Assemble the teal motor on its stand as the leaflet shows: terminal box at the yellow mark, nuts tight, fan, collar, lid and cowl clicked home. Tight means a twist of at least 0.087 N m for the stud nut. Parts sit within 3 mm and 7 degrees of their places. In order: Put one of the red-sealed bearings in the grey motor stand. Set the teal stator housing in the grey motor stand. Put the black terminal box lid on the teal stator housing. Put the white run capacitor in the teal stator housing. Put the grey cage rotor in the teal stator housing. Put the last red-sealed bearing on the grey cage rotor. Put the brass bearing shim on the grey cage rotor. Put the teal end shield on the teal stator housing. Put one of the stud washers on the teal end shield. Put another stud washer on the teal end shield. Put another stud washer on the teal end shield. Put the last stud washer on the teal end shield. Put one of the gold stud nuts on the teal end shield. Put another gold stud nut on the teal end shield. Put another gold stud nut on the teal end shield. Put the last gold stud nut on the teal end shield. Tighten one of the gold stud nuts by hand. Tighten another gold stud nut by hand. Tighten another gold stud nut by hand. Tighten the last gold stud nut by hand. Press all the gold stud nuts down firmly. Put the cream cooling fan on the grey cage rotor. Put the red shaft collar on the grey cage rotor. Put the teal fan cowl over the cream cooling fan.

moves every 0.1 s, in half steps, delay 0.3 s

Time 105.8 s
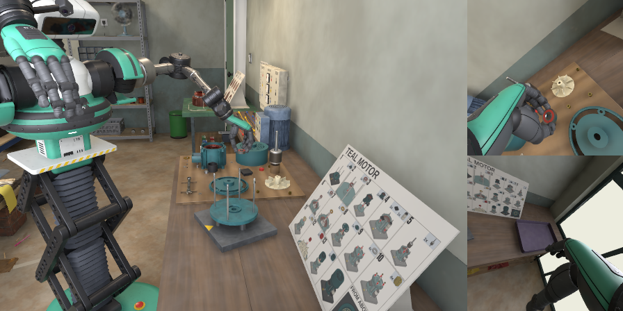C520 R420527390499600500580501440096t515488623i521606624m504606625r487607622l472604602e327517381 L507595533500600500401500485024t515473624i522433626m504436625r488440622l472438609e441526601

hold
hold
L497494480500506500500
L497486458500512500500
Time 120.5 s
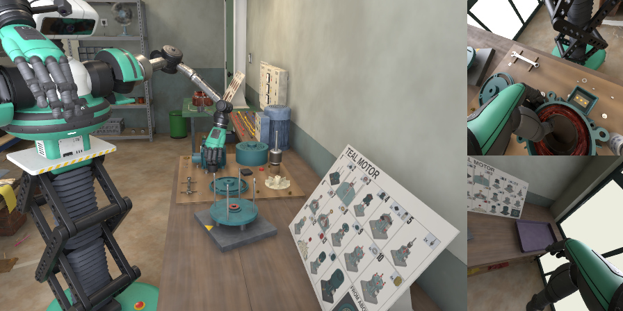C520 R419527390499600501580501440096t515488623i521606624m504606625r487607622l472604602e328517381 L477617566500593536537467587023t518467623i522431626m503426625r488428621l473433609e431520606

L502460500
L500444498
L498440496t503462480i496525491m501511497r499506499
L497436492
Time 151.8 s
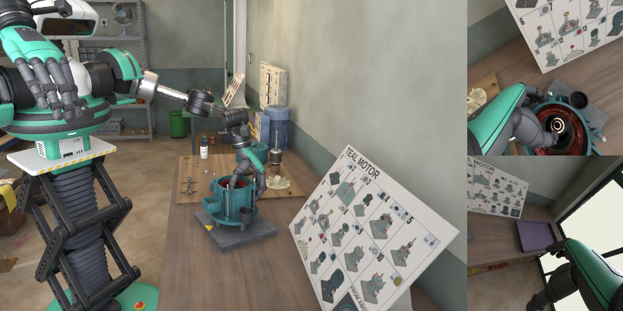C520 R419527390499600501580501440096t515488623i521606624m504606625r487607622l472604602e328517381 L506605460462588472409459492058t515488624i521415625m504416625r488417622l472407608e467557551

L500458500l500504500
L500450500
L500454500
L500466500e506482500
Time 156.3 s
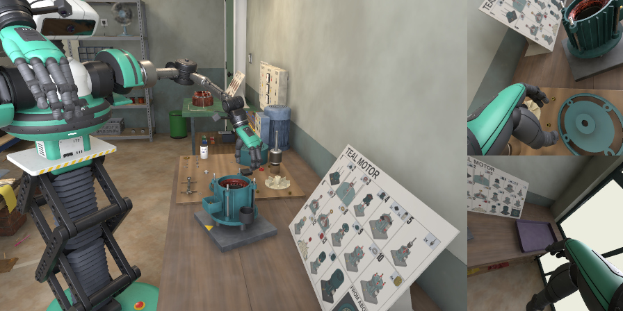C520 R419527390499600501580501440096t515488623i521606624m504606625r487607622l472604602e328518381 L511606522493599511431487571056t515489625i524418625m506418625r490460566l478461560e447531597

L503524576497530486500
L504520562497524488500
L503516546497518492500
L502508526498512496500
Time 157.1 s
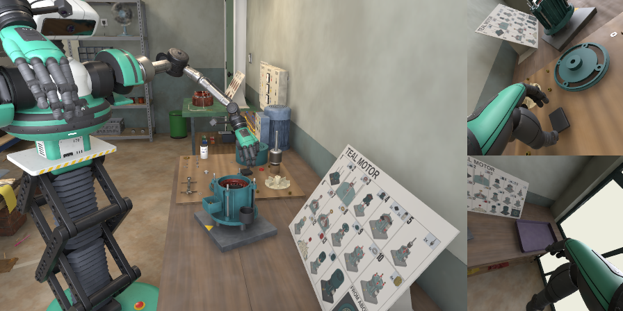C520 R419527390499600501580501440096t515488623i521606624m504606625r487607622l472604602e328518381 L513615549514599505462500592056t515489625i524418625m506418625r490460566l478461560e437523603

L500502500
L500516500500502500500
L500530500500504500500
L500536500
L500538502
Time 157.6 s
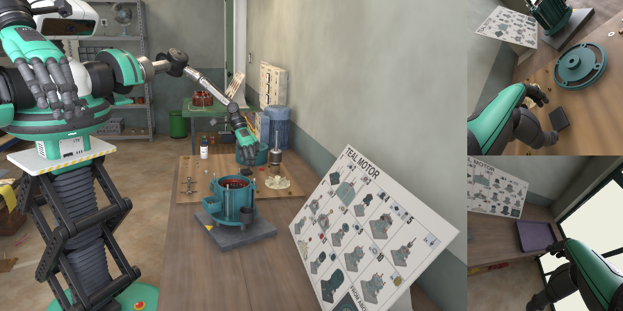C520 R419527390499600500580501440096t515488623i521606624m504606625r487607622l472604602e328518381 L513616550514599505463500593056t515489625i524418625m506418625r490460566l478461560e437523603

L500530502
L498520500
L498510500
hold
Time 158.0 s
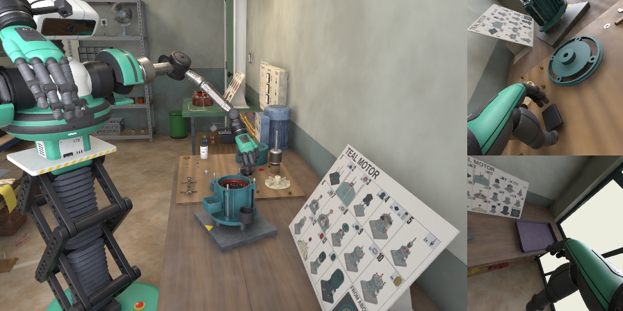C520 R419527390499600501580501440096t515488623i521606624m504606625r487607622l472604602e328518381 L513623550514599505464500593056t515489625i524418625m506418625r490460566l478461560e440527602

L500506500502502502500
L500506500
Li501499500
Lt500497500i501502500m500503500
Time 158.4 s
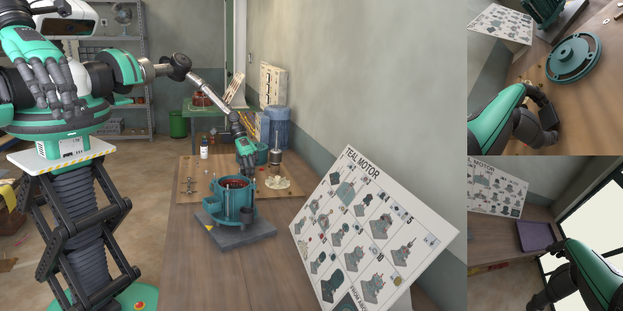C520 R419527390499600501580501440096t515488623i521606624m504606625r487607622l472604602e328518381 L513625550514599504464501593056t515489625i523418625m506418625r490460566l478461560e441528601

L500498502t500495500i501505500m500505500
L502492504t500495500m500505500
L502492504t500496500i500505500m500505500
Lt500496500i500505500m500505500
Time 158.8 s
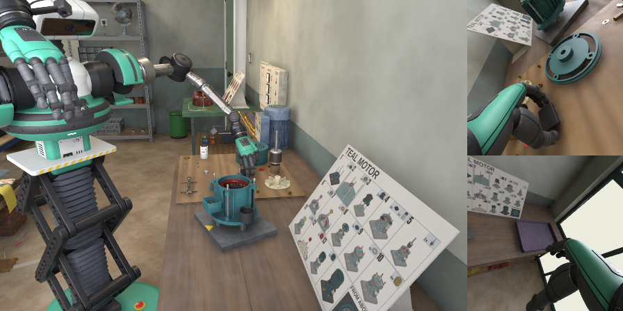C520 R419527390499600501580501440096t515488623i521606624m504606625r487607622l472604602e328518381 L513625550514599505465501594054t515488625i523419625m506419625r490460566l478461560e441528601

Lt500496500i500505500m500505500
Lt500501500i499500500m500505500
Lt500494499i499502500m500502499r500500499l500500499
Lt501486498i499504499m500504498r500500497l501500497
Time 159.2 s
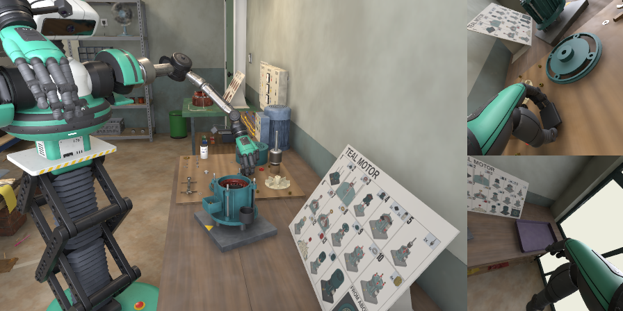C520 R419527390499600500580501440096t515488623i521606624m504606625r487607622l472604602e328518381 L513624550513599505465500594044t515484625i524425625m506425625r490460566l478461560e440527602

Lt501480496i499508498m500506497
Lt501482497m500507498r500500497
Lt501482497i499510499m499509498r500500497l501500497
L500498500t501483497r500500497
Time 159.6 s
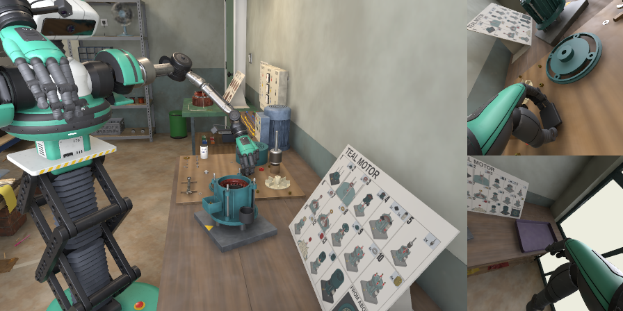C520 R419527390499600500580501440096t515488623i521606624m504606625r487607622l472604602e328518381 L513624550513599505465500594042t515482624i523425625m506426625r490460565l479461558e440527602

L500490500r500500497
L500482500m500509498r500500497l500500498
L500472500
L500464500r500499497l500500498
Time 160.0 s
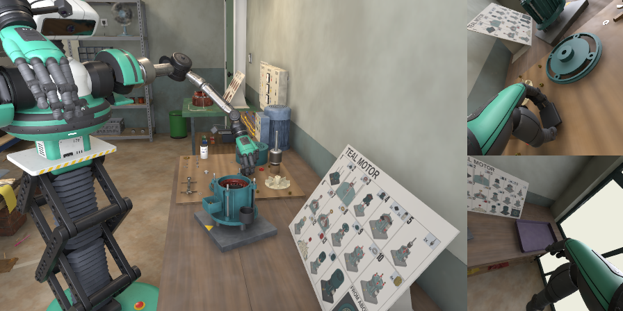C520 R419527390499600500580501440096t515488623i521606624m504606625r487607622l472604602e328518381 L513624550513599505465500594041t515482624i523426626m506426625r490460561l479461555e440527602

L500462500
L500468500
L500482498r499499499l500499499
hold
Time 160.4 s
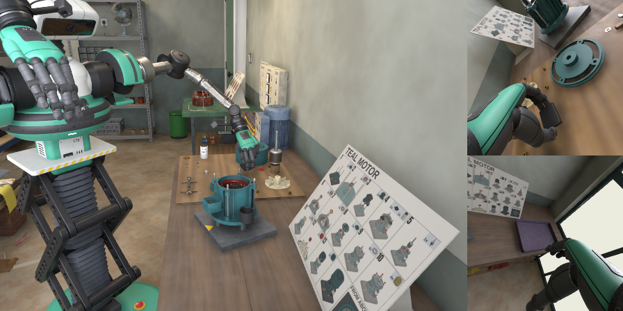C520 R419527390499600500580501440096t515488623i521606624m504606625r487607622l472604602e328518381 L513617550514599505465500594041t515482624i523426626m506426625r490460558l479461553e439525603

hold
Li500509498r500499499l500499499
L498498498
L489492483
L478486462500498500500
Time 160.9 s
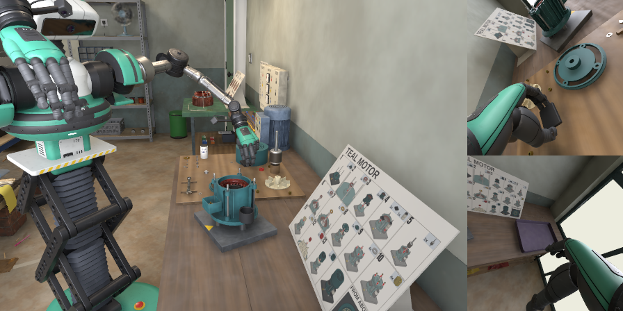C520 R419527390499600500580501440096t515488623i521606624m504606625r487607622l472604602e328518381 L513614550513599505465500594041t515482624i523426626m506426625r490459557l478460552e437523603

L466478440e492488503
L455470423500498500500
L450466414498496502500
L446468410
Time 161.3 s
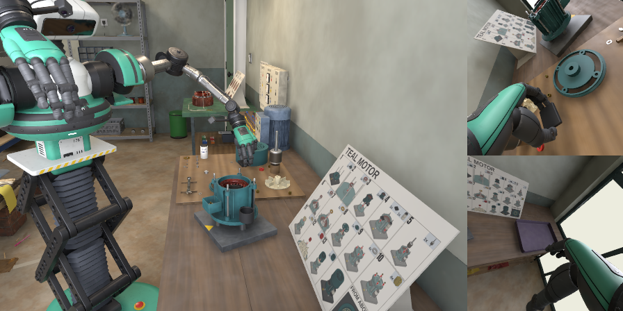C520 R419527390499600500580501440096t515488623i521606624m504606625r487607622l472604602e328518381 L510612545513599506464500593041t515482624i524426625m506426625r490458556l478459551e437522603

L446468408498498502500
L446466408498498502500
L448466410498496502500
L450468412
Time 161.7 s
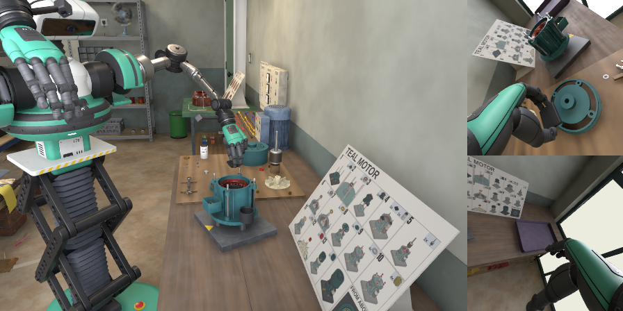C520 R419527390499600500580501440096t515488623i521606624m504606625r487607622l472604602e328518381 L499605526513599505463500593041t515482624i524426625m506426625r490458556l478459551e437519603

L448466410
L448466410500498502500
L450468410500496502500
L452468409498496500500
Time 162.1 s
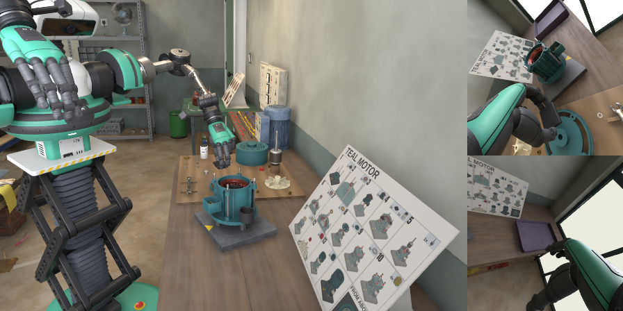C520 R419527390499600500580501440096t515488623i521606624m504606625r487607622l472604602e328518381 L488598506512599505461500592041t515482624i524426625m506426625r490458556l478459551e441522600

L458464407
L466464406500498500500e558574414
L481464400500496500500e557566396
L497466398e550554387
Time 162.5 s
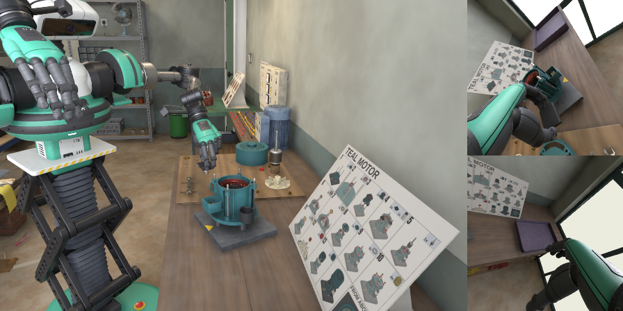C520 R419527390499600500580501440096t515488623i521606624m504606625r487607622l472604602e328518381 L477591486511599504458501591041t515482624i524426625m506426625r490458556l478459551e451536592

L517472399498498502500
L532484406498498502500
L535520424498498500500
L528554444498498498500
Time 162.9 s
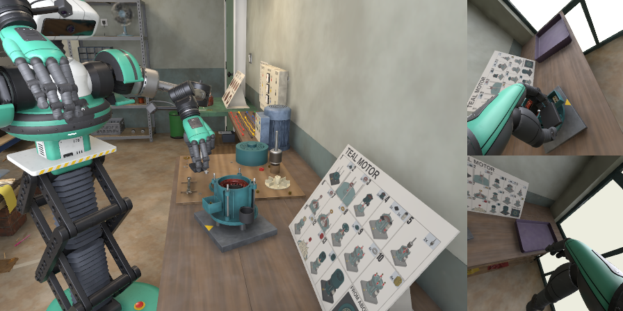C520 R419527390499600500580501440096t515488623i521606624m504606625r487607622l472604602e328518381 L474584464510599504456500590041t515482624i524426625m506426625r490458556l478459551e463551571

L516564469
L507552490
L502530500
L500510502
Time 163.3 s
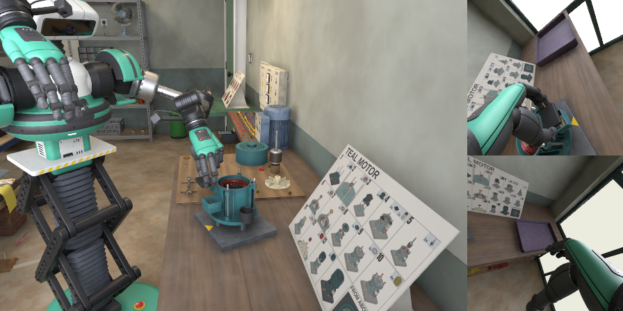C520 R419527390499600500580501440096t515488623i521606624m504606625r487607622l472604602e328518381 L481590448509599504455500589041t515482624i524426625m506426625r490458556l478459551e466557553

hold
hold
L508502505
L516502507
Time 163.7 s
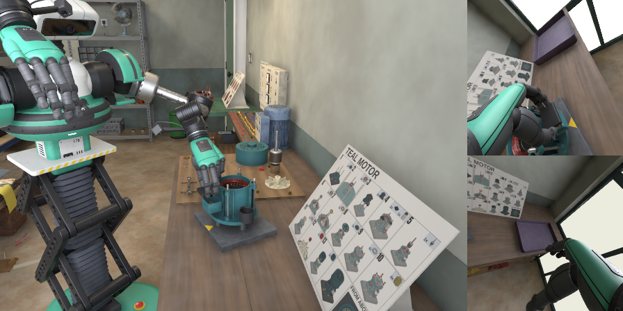C520 R419527390499600500580501440096t515488623i521606624m504606625r487607622l472604602e328518381 L481595448510599504455501589041t515482624i524426625m506426625r490458556l478459551e465560552

L518504507502498500500
L516506507
L510514505
L504522502
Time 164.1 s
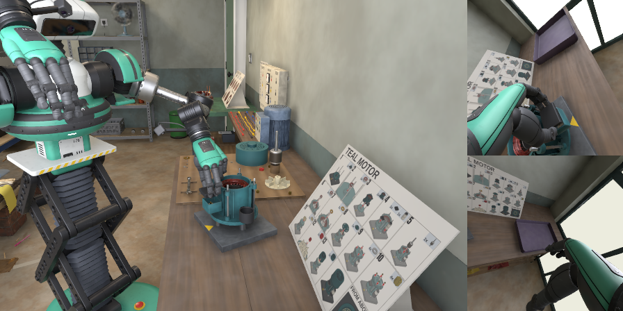C520 R419527390499600501580501440096t515488623i521606624m504606625r487607622l472604602e328518381 L483596449510599504454501589041t515482624i524426625m506426625r490458556l478459551e465560553

L500526500
L500524500
L500516502
hold
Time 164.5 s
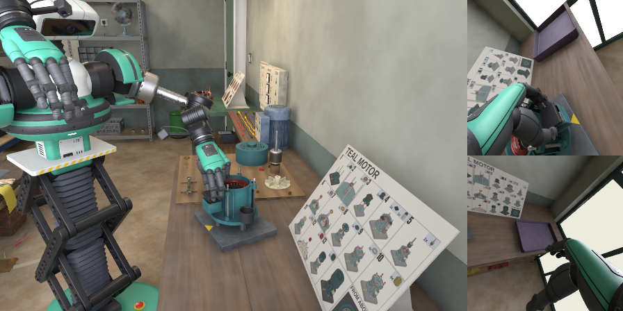C520 R419527390499600501580501440096t515488623i521606624m504606625r487607622l472604602e328518381 L485600450510599505454500589041t516482624i524426625m506426625r490458556l478459551e465561554

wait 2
Lt502479495i498511497m500510497r500499500
Lt503470491i498516496m500514495
L502510502t503469491m500515495l500499500
L502514502t503469491
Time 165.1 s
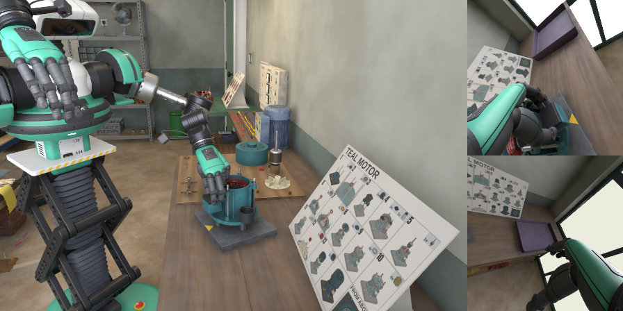C520 R419527390499600501580501440096t515488623i521606624m504606625r487607622l472604602e328518381 L485602450510599504454501589041t515482624i524426625m506426625r490458556l478459551e464562554

L500516502
L500520502
L500520502
L500518502
L500512502
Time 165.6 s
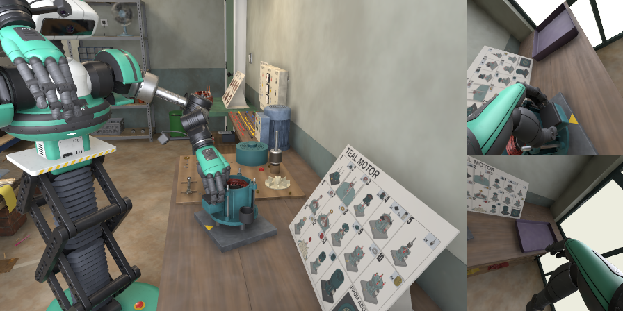C520 R419527390499600500580501440096t515488623i521606624m504606625r487607622l472604602e328518381 L485602450510599504454501589040t516481624i524426625m507426625r490457556l478458551e464562554

L500504502
L500498502
L500492502
L500492502
hold
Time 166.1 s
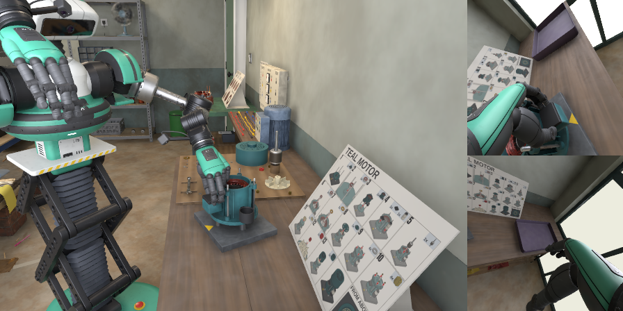C520 R419527390499600501580501440096t515488623i521606624m504606625r487607622l472604602e328518381 L485602450510599505454501589040t515481624i524426625m507426625r490457556l478458551e464562554

hold
Lt501484497i499508499m499508498
Lt501500500i499500500m500501500
Lt500501500i500499500m500499500
Lt500501500i500499500m500499500
Lt500501500i500498500m500498500
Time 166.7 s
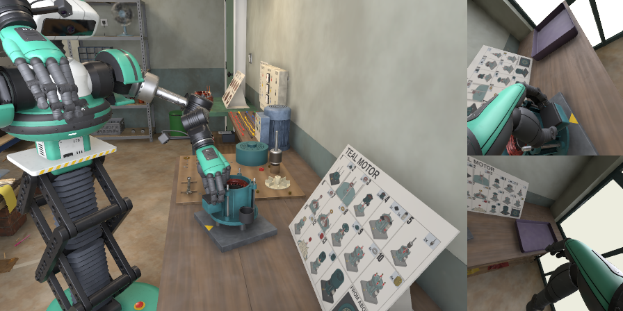C520 R419527390499600501580501440096t515488623i521606624m504606625r487607622l472604602e328518381 L485602450510599505454500589041t516482624i524426625m507426625r490457556l478458551e464562554

Lt500502500i500497500m500497500
Lt499505500i500495500m500495500r500501502l501502502
Lt499503500m499496500r500502506l500501503
Li500498500r500501505l501502506
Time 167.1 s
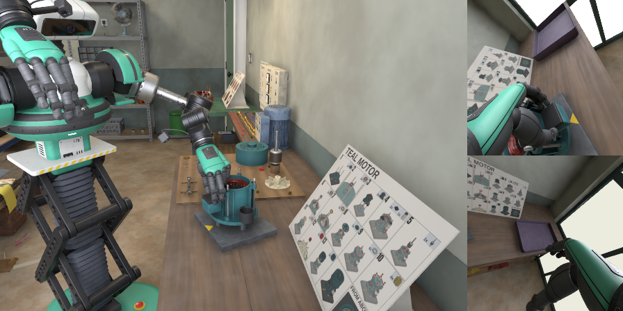C520 R419527390499600500580501440096t515488623i521606624m504606625r487607622l472604602e328518381 L485601450510599505454500589045t516484624i524424625m507424625r490457556l478458551e465561554

Lr500501503l500501504
L500492500r500500502
L500478500t500499500r500500502l500500502e506486500
L500460500r500500502
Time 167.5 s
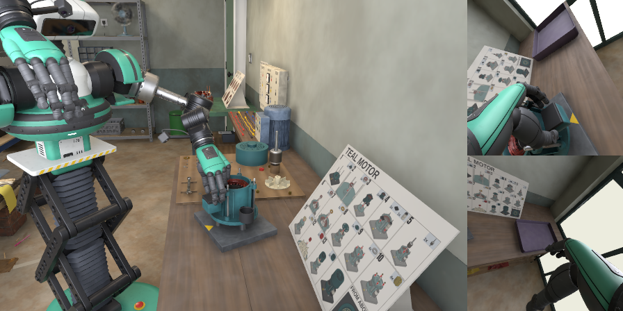C520 R419527390499600501580501440096t515488623i521606624m504606625r487607622l472604602e328518381 L485601450510599505454500589053t515487624i524419625m507420626r490459561l478459554e465562554

L500446500r500500502
L500444500r500500502l501500501
L500452500
L500468500r500501501l500500501
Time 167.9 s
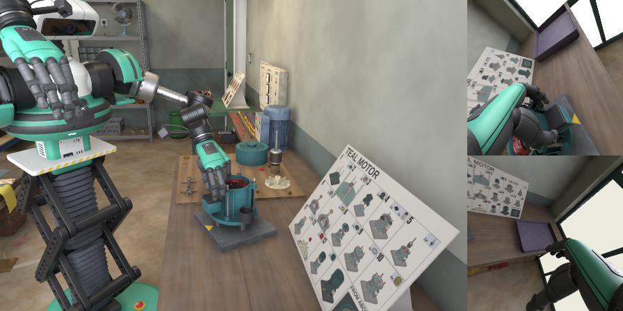C520 R419527390499600500580501440096t515488623i521606624m504606625r487607622l472604602e328518381 L485596450510599505454500589053t515487624i524420625m506419626r490459563l478460558e466559554

L500486500r500501501l500501501
hold
hold
Le504486504
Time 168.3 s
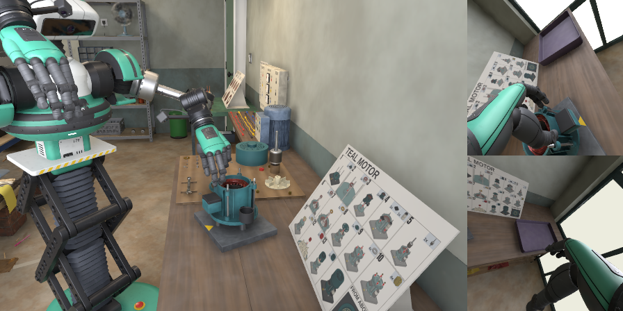C520 R419527390499600501580501440096t515488623i521606624m504606625r487607622l472604602e328518381 L485586450510599505454500589053t515487624i524420625m506419626r490459565l479460559e467556552

Le509466509
Le513452509
Le511452509
L500500502e510452507
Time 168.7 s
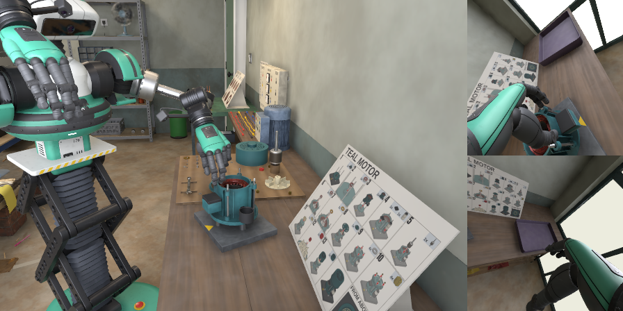C520 R419527390499600501580501440096t515488623i521606624m504606625r487607622l472604602e328518381 L485586450510599505454500589053t515487624i524420625m506419626r490460566l479461560e467555553

Le508450505
Le506454502
Le506450500
L500500502
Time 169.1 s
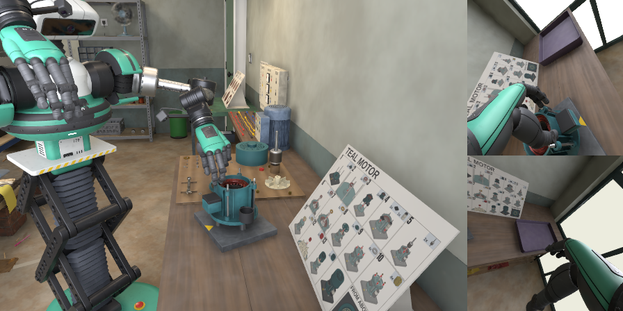C520 R419527390499600500580501440096t515488623i521606624m504606625r487607622l472604602e328518381 L485586450510599505454501589053t515487624i524420625m506419626r490460566l479461560e470545554

hold
hold
hold
L487502517500504500500t500499500i500501500m500501500
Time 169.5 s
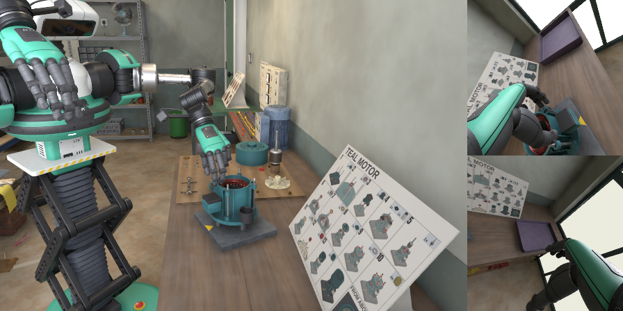C520 R419528390499600501580501440096t515488623i521606624m504606625r487607622l472604602e328518381 L485586450510599504454501589053t515487624i524420625m506419626r490460566l479461560e471536555

L472506536500510500500t500495500i500502500m500503500
L458510559500514500500t499500500i500501500m500501500e482496561
L449510579500518500500t499500500e472490582
L450510591500522500500
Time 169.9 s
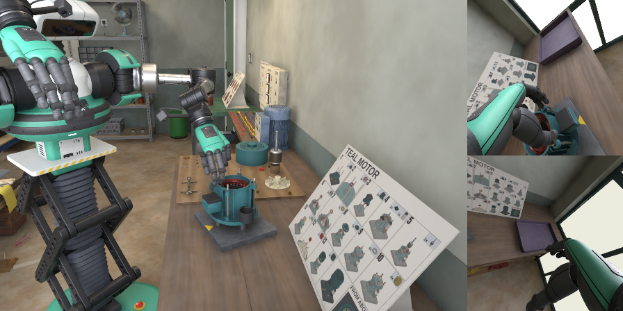C520 R419527390499600501580501440096t515488623i521606624m504606625r487607622l472604602e328518381 L484586451510599504455501589052t515487624i524420625m506419626r490460566l479461560e471536556

L455514599502522500500
L465514602502522500500
L475514603500524500500
L485514605500524500500
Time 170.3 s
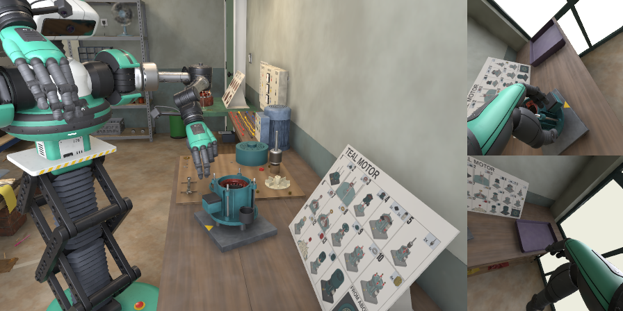C520 R419528390499600501580501440096t515488623i521606624m504606625r487607622l472604602e328518381 L474589467512599503467501594050t515485624i524421625m506421626r490460566l479461560e465535574

L491514608502522500500
L495514608502522500500
L499514608500522500500
L501514608500522500500e397486549
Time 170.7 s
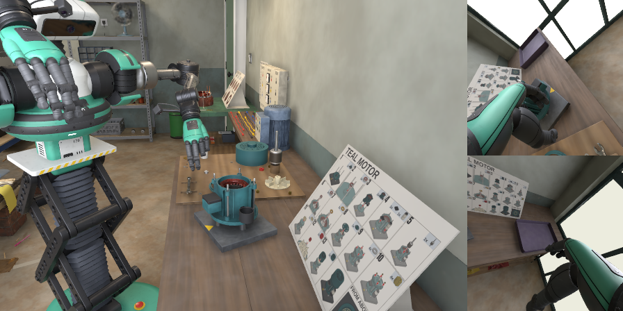C520 R419527390499600501580501440096t515488623i521606624m504606625r487607622l472604602e328518381 L469592490513599501484501599050t515485624i524421625m506421626r490460566l479461560e448533596

L501514608502522498500
L499514608502522498500
L499514610500522500500
L501514610500522500500e427508511
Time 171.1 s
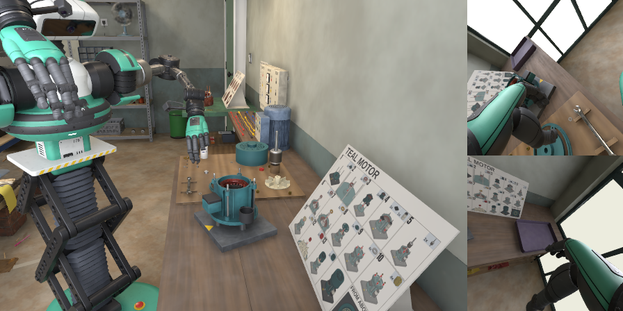C520 R419527390499600501580501440096t515488623i521606624m504606625r487607622l472604602e328518381 L467595513514599499501501600050t515485624i524421625m506421626r490460566l479461560e425528610

L501516610502522500500e441512506
L499516608502522500500e452510503
L499514610500522500500
L499514610502522500500
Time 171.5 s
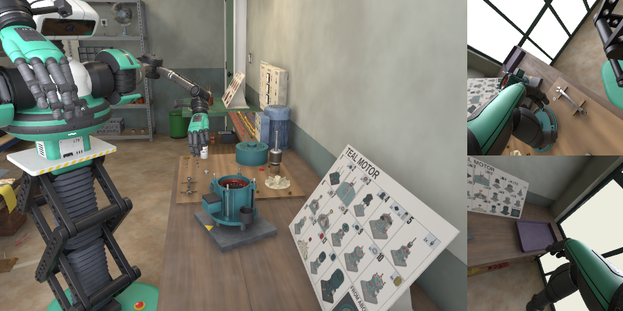C520 R419527390499600501580501440096t515488623i521606624m504606625r487607622l472604602e328518381 L467598537515599496517501599050t515485624i524421625m506421626r490460566l479461560e406528614

L501514610502522498500
L501516612502524498500
L499516612500524500500
L499514608500522500500
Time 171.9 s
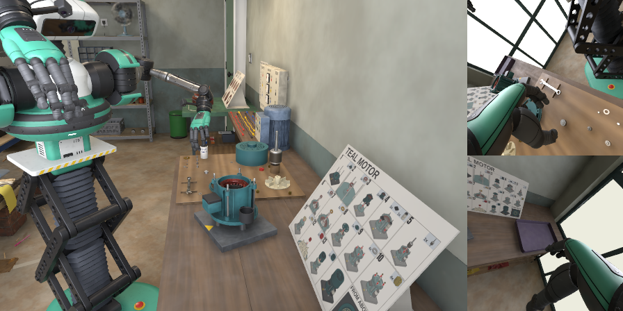C520 R419527390499600501580501440096t515488623i521606624m504606625r487607622l472604602e328518381 L466601560515599494533501594050t515485624i524421625m506421626r490460566l479461560e397530614

L499512602502520500500
L501510582502516500500
L500508558502512500500
L500504532
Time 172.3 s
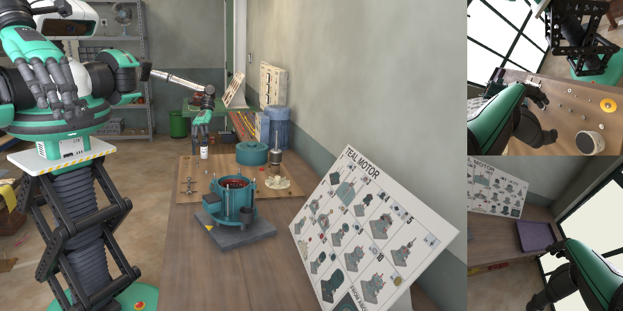C520 R419527390499600501580501440096t515488623i521606624m504606625r487607622l472604602e328518381 L465604584515598491548501587050t515485624i524421625m506421626r490460566l479461560e395531614

hold
hold
hold
L504512502502502500500
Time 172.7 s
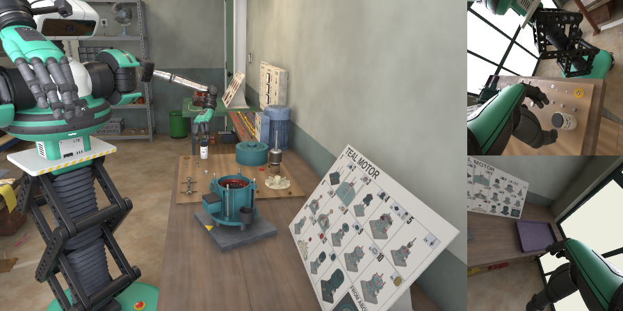C520 R419527390499600500580501440096t515488623i521606624m504606625r487607622l472604602e328518381 L465606597515598489556501583050t515486624i524421625m506421626r490460566l479461560e398531614

L506524506
L504528506
L502528502
L500524500
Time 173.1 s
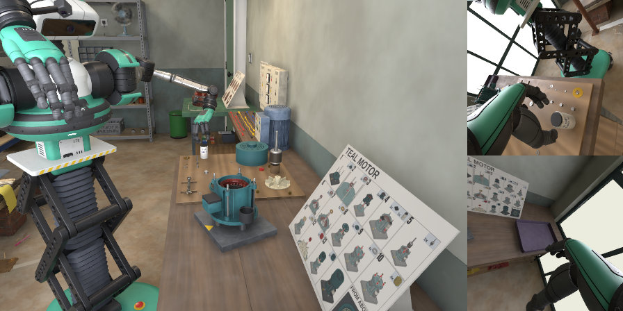C520 R419527390499600501580501440096t515488623i521606624m504606625r487607622l472604602e328518381 L465607597514599490557500582050t515486624i524421625m506421626r490460566l479461560e399531614

L500516500
hold
hold
L500500500
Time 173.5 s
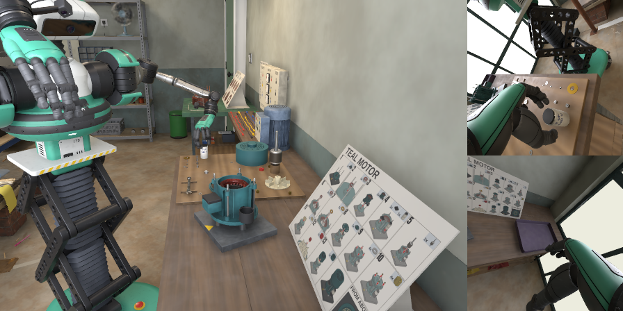C520 R419527390499600500580501440096t515488623i521606624m504606625r487607622l472604602e328518381 L466613598514599491557500582050t515486624i524421625m506421626r490460566l479461560e401533614

hold
Lt500497500i500503500m500503500
L498498498t500495500i500505500m500505500
Li500505500m500505500
L498500500t500496500i500505500m500505500
Lt500496500i500505500m500505500
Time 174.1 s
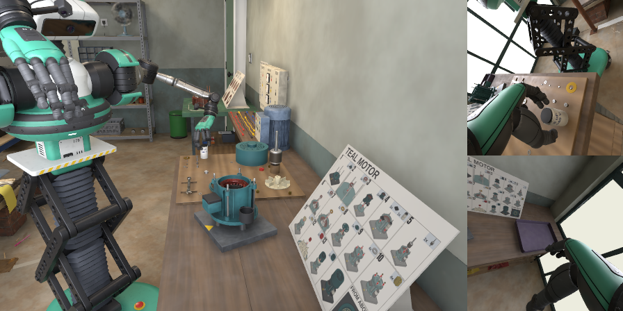C520 R419527390499600500580501440096t515488623i521606624m504606625r487607622l472604602e328518381 L466614598514599491557500582048t515484624i524422625m506422626r490460566l479461560e401533614

Lt500496500i500505500m500505500
Lt500496500i500505500m500506500
Lt500496500i500505500m500506500
Lt500499500i500505500m500506500
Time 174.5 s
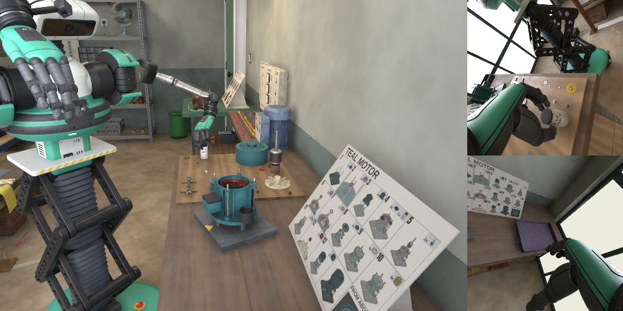C520 R419527390499600500580501440096t515488623i521606624m504606625r487607622l472604602e328518381 L466614598514599491557500582036t515479624i524428625m506428626r490460566l479461560e401533614

Lt500494499i500502500m500503499
Lt501483496i499506498m500506497r500500498l500499498
Lt503472491i498510496m499510494r500500497l501500497
Lt503470490i498513496m499513494l501499497
